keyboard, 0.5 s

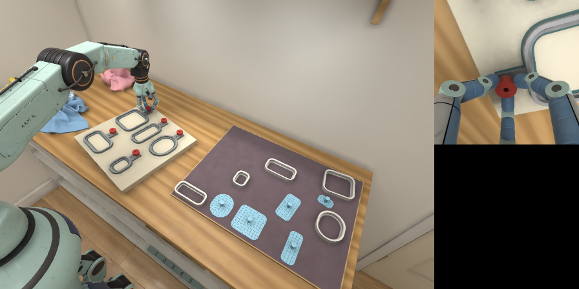R -312 679 885, -1 100 0, -100 -1 -3, 21, tips 0 -19 146, 16 9 146, -14 10 146. Base. Camera 1551, 3 72 69, 100 -4 0

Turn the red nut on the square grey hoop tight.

> f1 w1 e64 x15 index 1 0 0
